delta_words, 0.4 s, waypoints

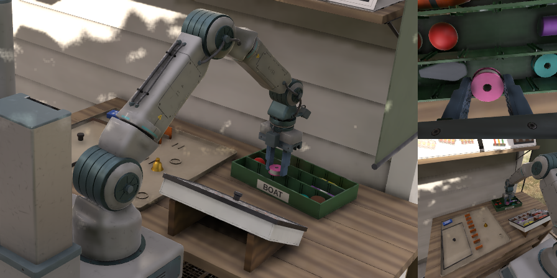R 243 823 1667, 0 100 0, 72 0 -70, 38. Base. Camera 895, 3 41 91, 100 -7 0

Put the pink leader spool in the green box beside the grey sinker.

R down 21 tipaway 0 close 5 B500500500
